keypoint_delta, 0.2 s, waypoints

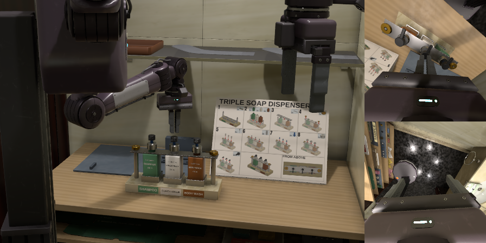R 189 183 791, 0 100 0, 16 0 -99, 110. L -23 500 1646, 0 100 0, -97 0 -24, 6. Base. Camera 721, 0 28 96, 100 -1 0

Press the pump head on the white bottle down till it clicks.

R500500500 L500478500462500490539500510 B500500500
